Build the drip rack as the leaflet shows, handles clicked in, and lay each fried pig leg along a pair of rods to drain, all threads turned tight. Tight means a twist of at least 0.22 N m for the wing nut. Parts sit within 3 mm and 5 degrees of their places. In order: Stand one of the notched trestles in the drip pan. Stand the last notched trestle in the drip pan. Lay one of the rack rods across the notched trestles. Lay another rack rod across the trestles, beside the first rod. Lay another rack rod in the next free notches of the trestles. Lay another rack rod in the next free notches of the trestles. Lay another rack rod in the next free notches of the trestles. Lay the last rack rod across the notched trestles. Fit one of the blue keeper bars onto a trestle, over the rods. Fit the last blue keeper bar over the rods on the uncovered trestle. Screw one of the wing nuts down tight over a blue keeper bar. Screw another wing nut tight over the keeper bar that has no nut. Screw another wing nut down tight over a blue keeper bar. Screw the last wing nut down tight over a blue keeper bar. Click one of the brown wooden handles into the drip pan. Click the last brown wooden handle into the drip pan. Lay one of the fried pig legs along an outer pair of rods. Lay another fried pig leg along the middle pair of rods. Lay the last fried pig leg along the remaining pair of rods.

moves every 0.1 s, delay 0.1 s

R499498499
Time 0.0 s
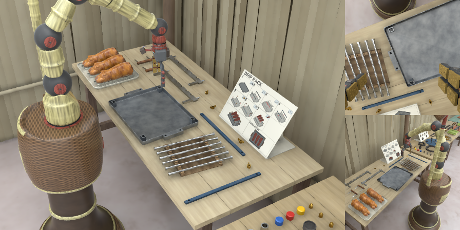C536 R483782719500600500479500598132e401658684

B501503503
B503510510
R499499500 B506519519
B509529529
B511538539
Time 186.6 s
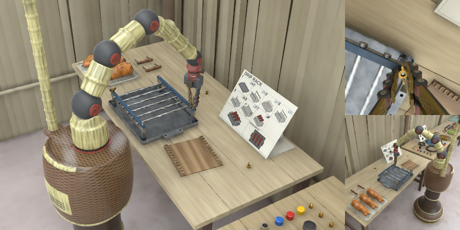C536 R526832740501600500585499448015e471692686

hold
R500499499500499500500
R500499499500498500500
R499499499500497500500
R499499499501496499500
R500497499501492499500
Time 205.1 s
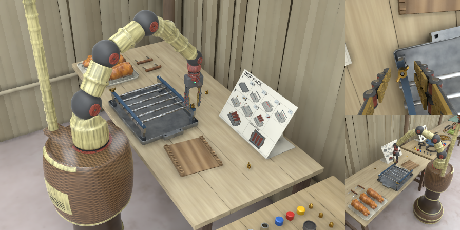C536 R526832740500600500410500455048e470693685

R499498499499442500500
R499498499499442500500
R500498499500443500500
R500499498500443500500
R500499498500446500500
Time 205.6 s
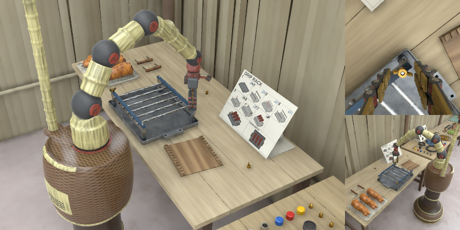C536 R526832740501600500499500400048e470693685

R500498499500467500500
R499498499500489500500
R499498499
Re508500507
hold
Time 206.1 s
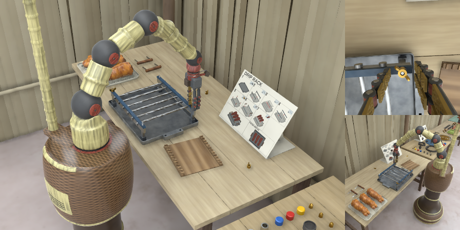C536 R526832740501600500548499412048e470693685

hold
R500498499500499500460
R500498499500497500500
R500499499
hold
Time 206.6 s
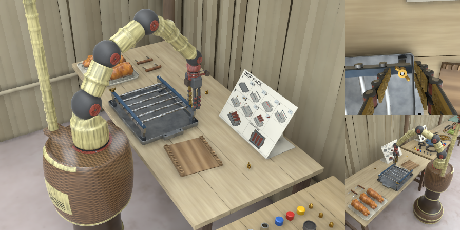C536 R526832740501600500550499413048e470692686

R500499500
R500499499
R499499499500505500500
R499499499500514500500
R499498500501532500500
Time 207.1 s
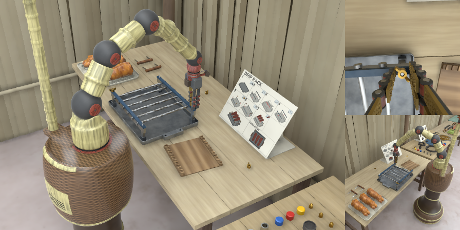C536 R526832740501600499548499412024e470693686

R500498500501549500500
R500498499500557500500
R500498499500558500500
R499498498500559499500
R499498498500559499500
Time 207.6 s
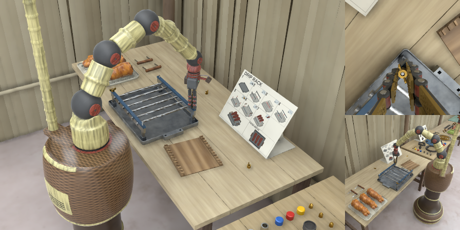C536 R526833740501600500464500407015e470693686

R499498498501558500500
R500498499501558500500
R500498499501559501500
R500498499501559500500
R499498499500559500500
